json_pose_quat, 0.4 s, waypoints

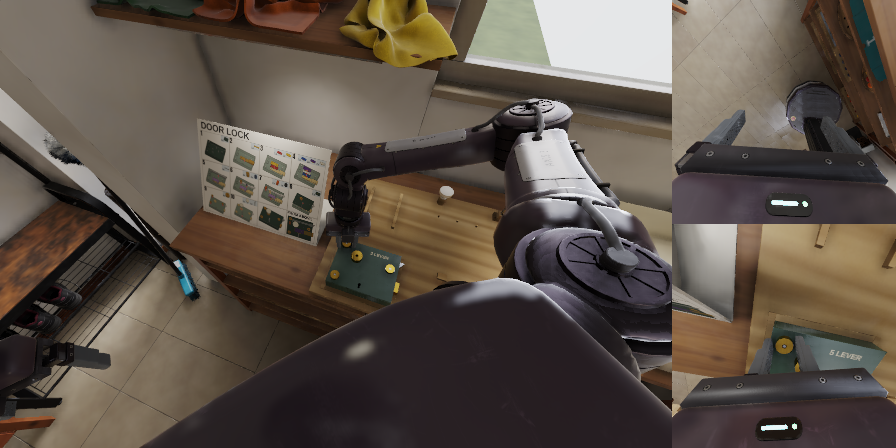R 414 -245 70, 0 0 -100, -52 -85 0, 32. L 333 311 264, 0 0 -100, 0 -100 0, 110. Base. Head -30 56. Camera 117 -35 697, 49 -29 -83, -50 -86 0
{"right": {"position": [0.414, -0.245, 0.070], "rotation": [0.000, 0.962, -0.272, -0.001], "gripper": 0.032}, "left": {"position": [0.333, 0.311, 0.264], "rotation": [0.001, 1.000, 0.000, -0.001], "gripper": 0.110}, "base": [0.000, 0.000, 0.000], "head": [-0.527, 0.969]}

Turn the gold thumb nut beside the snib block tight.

{"right": {"rotation": [-0.001, 0.970, -0.241, 0.000], "gripper": 0.012}, "head": [-0.525, 0.969]}
